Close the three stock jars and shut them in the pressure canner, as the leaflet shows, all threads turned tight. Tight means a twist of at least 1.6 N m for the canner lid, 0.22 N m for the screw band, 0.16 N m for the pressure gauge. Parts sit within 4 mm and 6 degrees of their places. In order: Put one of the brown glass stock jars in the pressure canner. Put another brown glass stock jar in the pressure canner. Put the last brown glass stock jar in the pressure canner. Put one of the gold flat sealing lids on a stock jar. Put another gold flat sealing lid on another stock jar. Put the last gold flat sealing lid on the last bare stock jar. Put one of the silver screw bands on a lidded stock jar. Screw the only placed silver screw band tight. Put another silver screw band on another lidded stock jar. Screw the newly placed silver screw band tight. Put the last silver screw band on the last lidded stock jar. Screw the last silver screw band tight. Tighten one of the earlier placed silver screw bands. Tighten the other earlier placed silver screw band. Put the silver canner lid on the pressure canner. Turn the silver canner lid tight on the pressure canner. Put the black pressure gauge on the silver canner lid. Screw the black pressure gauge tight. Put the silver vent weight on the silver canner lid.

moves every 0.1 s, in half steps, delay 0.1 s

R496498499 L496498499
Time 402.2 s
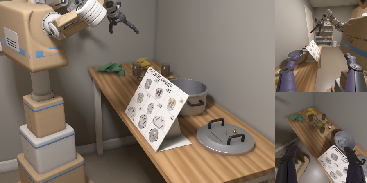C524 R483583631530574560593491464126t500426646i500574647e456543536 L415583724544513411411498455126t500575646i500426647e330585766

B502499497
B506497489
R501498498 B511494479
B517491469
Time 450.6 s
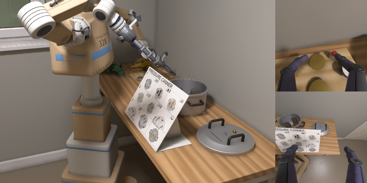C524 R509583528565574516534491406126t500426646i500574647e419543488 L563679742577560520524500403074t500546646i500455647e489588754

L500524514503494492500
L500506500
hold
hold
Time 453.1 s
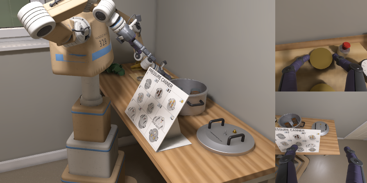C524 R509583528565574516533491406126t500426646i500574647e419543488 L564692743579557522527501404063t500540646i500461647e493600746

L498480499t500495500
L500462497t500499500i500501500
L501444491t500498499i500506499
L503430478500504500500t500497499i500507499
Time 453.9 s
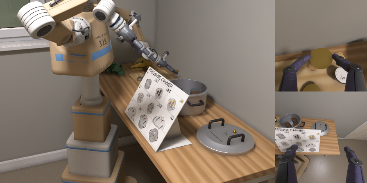C524 R509583528565574516533491406126t500426646i500574647e419543488 L568669729580558517521501402059t500538646i500463646e491586753

L525452402498514499500e534490480
L524460400500516500500
L525466395500516500500
L524474397500514500500
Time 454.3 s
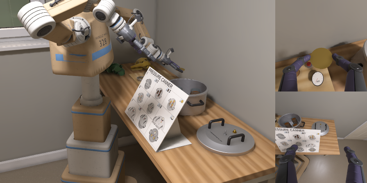C524 R509583528565574516533491406126t500426646i500574647e419543488 L573661707582557508510501400059t500538646i500463646e499585748

L525476395500516500500
L525480395500516500500
L526486394498516499500
L526490394497514500500
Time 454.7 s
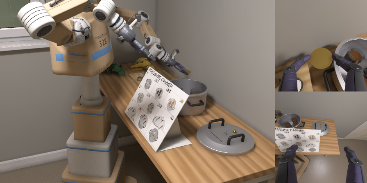C524 R509583528565574516533491406126t500426646i500574647e419543488 L579657683582557499498501400059t500538646i500463646e509587736

L525494395499514502500
L524500397500516500500
L521506405500514500500
L516512421500512500500e530502430
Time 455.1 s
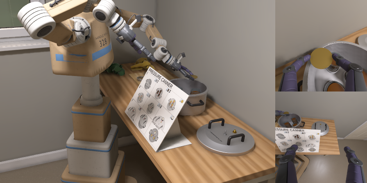C524 R509583528565574516533491406126t500426646i500574647e419543488 L585658660581557490487500401059t500538646i500463646e516591721

L511516446500508500500e522498445
L509518467500506500500
L502512487
hold
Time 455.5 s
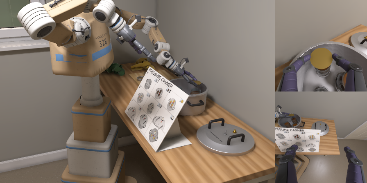C524 R509583528565574516533491406126t500426646i500574647e419543488 L587661651581558486483501401059t500538646i500463646e519591712

hold
hold
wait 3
L499498504
hold
